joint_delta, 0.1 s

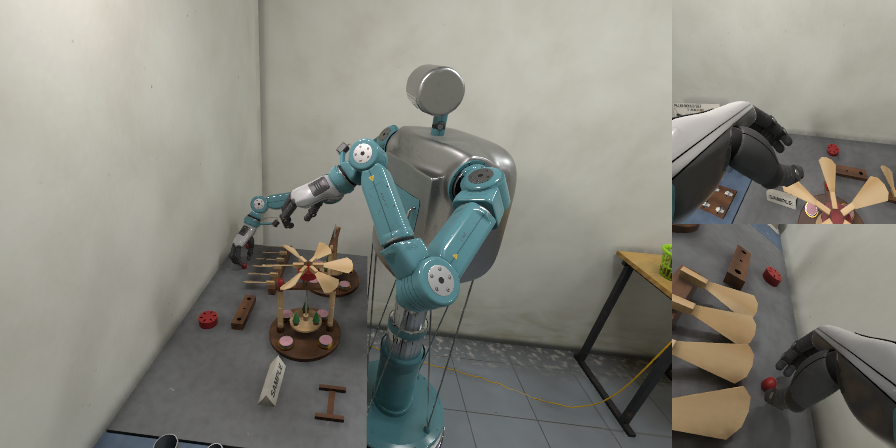R joints 39 24 -14 46 59 -56 -57, 564 -332 38, 0 0 -100, 79 61 0, 30, tips 15 24 125, 21 69 126, 4 69 125. L joints 61 35 -34 128 49 -104 83, 460 131 428, 11 -46 -88, -97 -24 0, 31, tips 15 -23 125, 22 -69 125, 4 -70 125. Torso joints 416. Base. Camera 628 854 784, -31 -84 -44, -95 31 7

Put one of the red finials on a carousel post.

R515484503438512527454499t500500500i501500500m500500500 L500500500500500500500501t500501500i500499500
